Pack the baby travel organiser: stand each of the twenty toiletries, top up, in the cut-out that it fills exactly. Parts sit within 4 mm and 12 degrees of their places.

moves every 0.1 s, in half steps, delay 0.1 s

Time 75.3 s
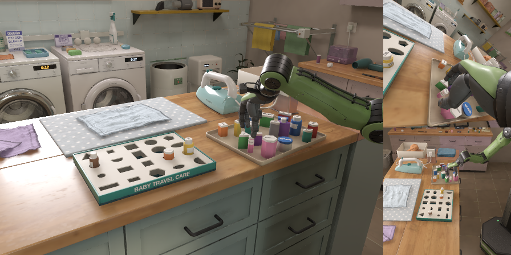C523 R549597477502600504485497599051t515513625i524580625m506580625r490540566e623575436

R497500499 B494500453
B496500465
B497500477
R497500500
R497498500
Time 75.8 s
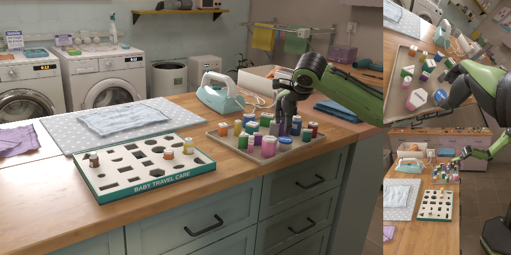C523 R570597483503600503499497600051t515513625i524580625m506580625r490540566e635575433

hold
hold
hold
hold
R510510503500504500500
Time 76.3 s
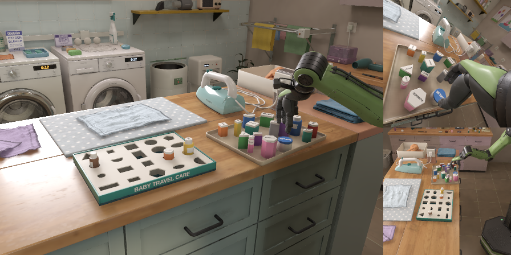C523 R570596483503600503499497600051t515513625i524580625m506580625r490540566e635575434

R515524503500506500500
R512534503498504501500
R506534501
R500524500498500501500
R498512501
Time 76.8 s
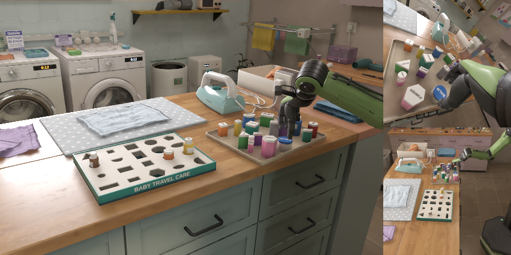C523 R572603484502600502501498600051t515513625i524580625m506580625r490540566e638576432

R500504500
hold
hold
hold
hold
R499512498498500501500
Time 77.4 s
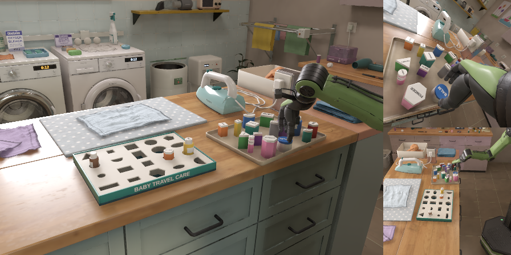C523 R572604484502600502501498600051t515513625i524580625m506580625r490540566e638576432

R499522498498498501500
R500524500498498501500
R500520500t500505500i500496500m500496500
R500512500t500506500i500495500m500495500
R498506501i500495500m500495500
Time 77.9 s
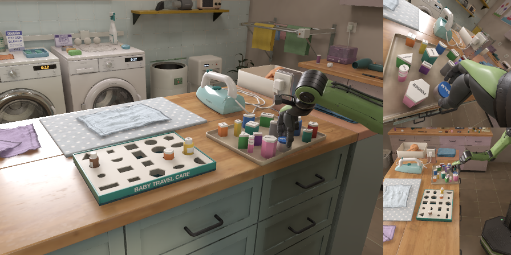C523 R572609484501600500500500600048t515515625i524578625m506578625r490540566e639577430

R498502501500500500500t500505500i500495500m500495500
R499502498t500505500i500495500m500495500
Rt500500499i500499500m500499500
Rt500504499i499498500m500498499
Rt501509498i499496499m500496498r500500497
Rt501512498i499494499m500495498
R500498500r500500497
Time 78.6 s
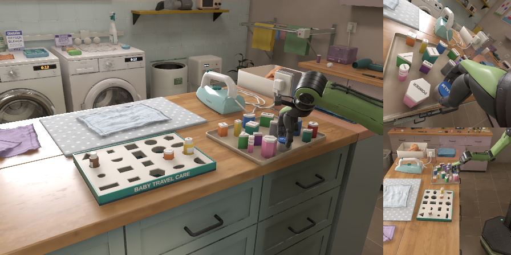C523 R572610484501600500500500600039t515519624i524574626m506573625r490540565e639577430

R500488500t501512498m500494499r500500497
R500470500503502500500
R497444500506502498500r500500497
R491424502505500496500r500501497
R460428514498494494500
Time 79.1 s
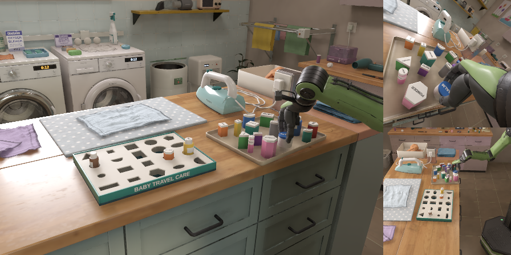C523 R572601484502600503501497600038t515520624i524573625m506573625r490541560e637575433

R427444527493484495500r500501497
R399470530489476496500
R390488528487472500500
R387498518488470501500r500501499
R388500509490466503500
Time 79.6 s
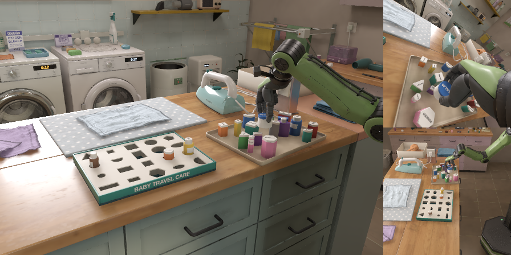C523 R550591490505600495483505598038t515520624i524573625m506573625r490542556e608573436

R386500500492466503500
R383500493494464505500
R384500484497464505500
R384500479499464506500
R387502472501464507500
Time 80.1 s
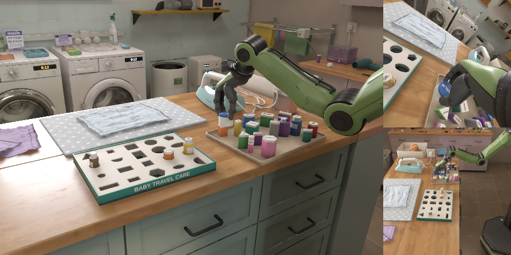C523 R523591489505599490456511589038t515520624i524573625m506573625r490543556e589568434

R389502465502464506500
R390502459504462505500
R393502454505462506500
R395506447507464505500
R402514447508466507500
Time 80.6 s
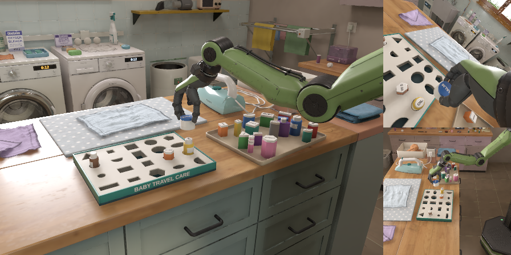C523 R493591480504600494428507569038t515520624i524573625m506573625r490543556e570558428

R423534454507472505500
R447552465505480503500
R472552481
R492538493501496502500
R500522500t500511498i500494499
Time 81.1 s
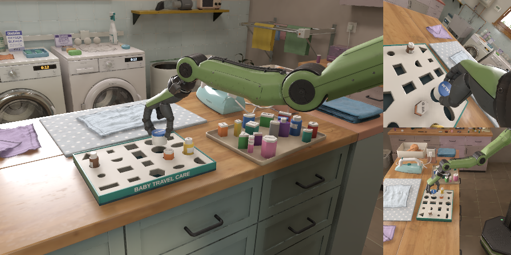C523 R476600470502600499415502552038t515520624i524573625m506573625r490543556e560551423

R502510499
hold
hold
R500502500
hold
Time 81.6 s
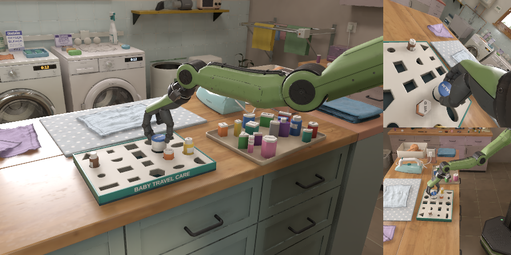C523 R476603470501600499414502552038t515520624i524573625m506573625r490543556e560551423

R500504500501500502500
R500506500
R502510499
R500512500
R500512500
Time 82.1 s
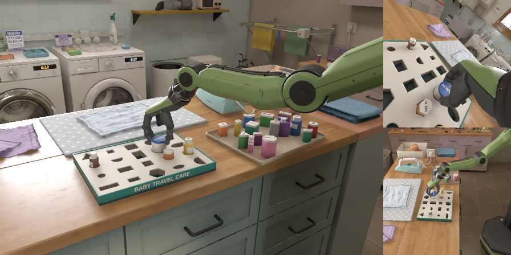C523 R476605470501600500414501552038t515520624i524573625m506573625r490543556e561552423

R500510500
R500510500
R500510500
R500510500
R500510500
